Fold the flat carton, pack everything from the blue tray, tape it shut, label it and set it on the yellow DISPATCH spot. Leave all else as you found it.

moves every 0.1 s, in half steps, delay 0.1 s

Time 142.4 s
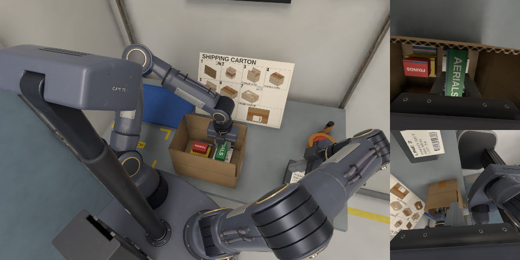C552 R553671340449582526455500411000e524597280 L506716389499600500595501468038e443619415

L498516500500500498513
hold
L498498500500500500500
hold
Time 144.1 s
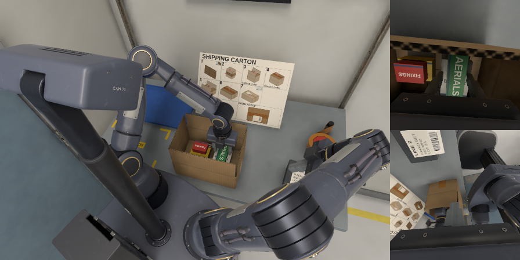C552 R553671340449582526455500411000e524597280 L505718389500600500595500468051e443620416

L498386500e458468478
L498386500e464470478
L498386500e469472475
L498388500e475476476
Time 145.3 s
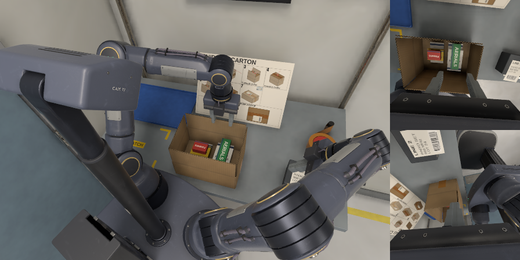C552 R553671340449582526455500411000e524597280 L505673389500600500595500468051e429607406

B469487527
B458483537
B451480543
B446477548
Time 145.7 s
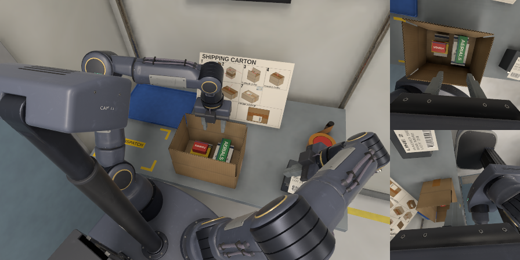C552 R548670335447582522462500408000e523597273 L496673380500600500597500475051e419607391

B446476550
B446476550
B450479546
B457482539
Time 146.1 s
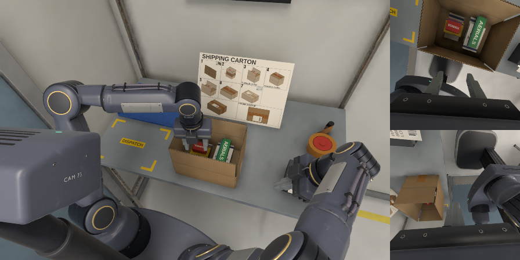C552 R538671324444582514476500403000e523597259 L481673362500600500599500490051e403607361

B468487528
B479491519
B492497507
hold
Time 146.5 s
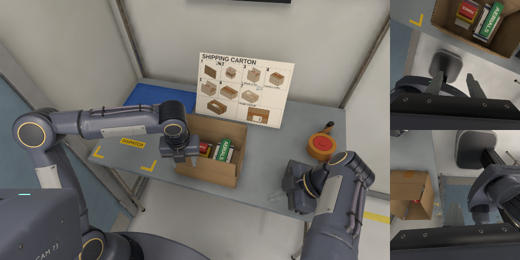C552 R533670316443582509485500401000e524597251 L473673348500600500600500499051e395607341

hold
hold
hold
R498522545503512505500 L496508538500508500512
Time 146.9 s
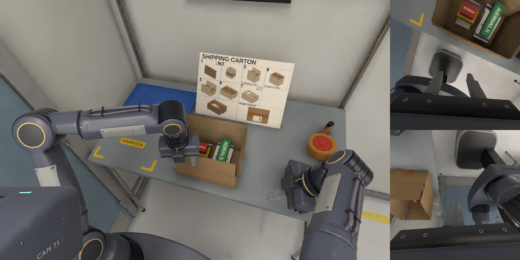C552 R533671317443582508485500401000e524597251 L472673349500600500600500499051e395607341

R500548594504524509500 L494516583500514500523
R503560615504526511500 L496522603500516500500
R502556613506526510500 L495520599500516500534
R502556613506528510500 L491520598502516500500e509540543
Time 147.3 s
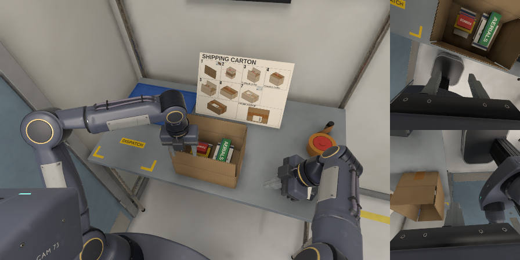C552 R534679333440578518472500404000e535601259 L472676363500600499600500491067e396611346

R502556611506530511500 L491520596502516498517
R502556611506530510500 L494520595502518498500
R504556611506530510500 L493518597502518500512
R504556613508528510500 L493518597502516500500
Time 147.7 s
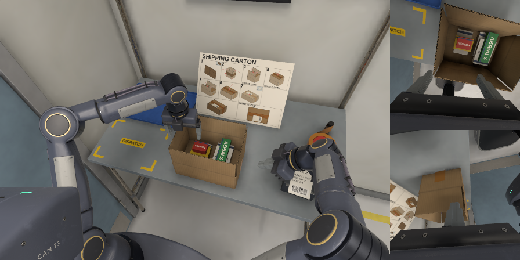C552 R535692358440573533452500412000e547611274 L471681385500600500598500478098e398620355

R505554608506526510500 L494518591500514500500
R502532564505518505500 L496512554500508500500
L499502516502504500500
R498496498 L497496495
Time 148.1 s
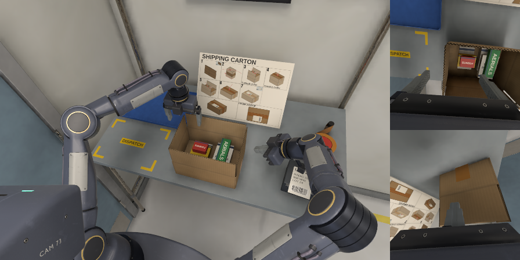C552 R536703379441567546438499421000e553621287 L470685404500600499595500468110e404628361

hold
R498500502500500500500
R498500500
R492496500 L502512498e500512508
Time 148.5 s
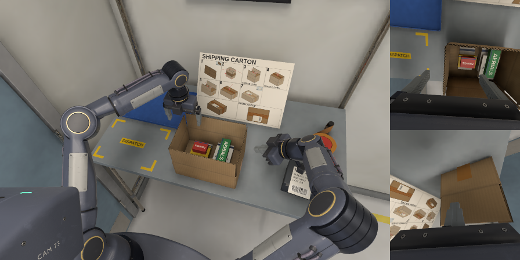C552 R536702379442567547437500422000e553621287 L470684403500600500595500468110e404627360

R478494505 L511536498e503522513
R467494511 L517554498500500498500
R466494513 L522556495
R460496514 L525542489
